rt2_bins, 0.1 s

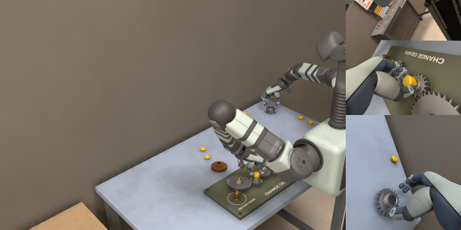R 654 -394 51, 0 0 -100, 85 53 0, 45, tips 13 10 104, 20 68 106, 5 68 106, -8 34 55. L 315 109 65, -2 -2 -100, 38 93 -3, 16, tips 13 -25 104, 20 -55 105, 6 -53 105, -9 -36 47. Base. Camera -586 1197 1209, 68 -52 -52, -63 -77 -6

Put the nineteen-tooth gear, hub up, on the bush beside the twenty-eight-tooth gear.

0 128 128 128 128 128 128 110 128 128 128 128 128 128 128 128 128 128 128 128 128 127 125 128 128 128 251 128 122 125 127 131 127 128 131 126 128 128 128 128 128 128
